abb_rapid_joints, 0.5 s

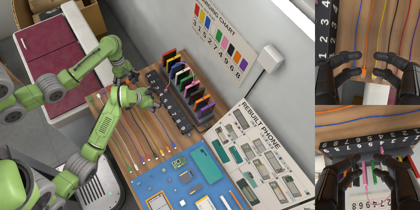R joints -30 -11 62 66 14 -98 -27, 594 12 138, 62 3 -78, 7 99 9, 24, tips 19 -20 147, 18 20 147, -18 20 147, -18 -20 147. L joints 9 -12 76 39 64 -126 46, 533 188 63, 8 -32 -95, -99 -11 -4, 20, tips 18 18 130, 18 -18 131, -18 -18 131, -18 18 130. Torso joints 736. Base. Camera 366 -433 1172, 19 37 -91, 87 -49 -2
T_ROB_R: MoveAbsJ [-29.5,-11.2,62.3,65.8,13.6,-98.5,-27.3], vmax, fine, tool0;
T_ROB_R: g_MoveTo 23.9;
T_ROB_R: Set_thumb [18.7,-20.2,146.7];
T_ROB_R: Set_index [18.4,19.7,146.6];
T_ROB_R: Set_middle [-18.4,19.9,146.7];
T_ROB_R: Set_ring [-18.4,-19.6,146.6];
T_ROB_L: MoveAbsJ [9.1,-12.0,76.0,39.5,63.8,-126.3,45.7], vmax, fine, tool0;
T_ROB_L: g_MoveTo 20.3;
T_ROB_L: Set_thumb [18.3,18.3,130.4];
T_ROB_L: Set_index [18.4,-18.0,130.7];
T_ROB_L: Set_middle [-18.4,-18.4,130.6];
T_ROB_L: Set_ring [-18.4,18.3,130.2];
Set_torso [735.8];
Set_base [0.0,0.0,0.0];

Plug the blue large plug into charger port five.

T_ROB_R: MoveAbsJ [-29.6,-11.9,64.3,64.8,13.6,-98.7,-27.2], vmax, fine, tool0;
T_ROB_R: g_MoveTo 24.0;
T_ROB_R: Set_thumb [18.7,-20.3,146.7];
T_ROB_R: Set_index [18.4,19.8,146.5];
T_ROB_R: Set_middle [-18.4,19.9,147.1];
T_ROB_R: Set_ring [-18.4,-19.7,146.5];
T_ROB_L: MoveAbsJ [-1.1,5.3,62.2,34.9,33.9,-128.8,46.6], vmax, fine, tool0;
T_ROB_L: g_MoveTo 20.9;
T_ROB_L: Set_thumb [18.3,18.2,131.0];
T_ROB_L: Set_index [18.4,-18.2,130.0];
T_ROB_L: Set_middle [-18.4,-18.1,130.2];
T_ROB_L: Set_ring [-18.4,18.6,130.3];
Set_torso [731.4];
Set_base [-0.1,0.0,0.0];
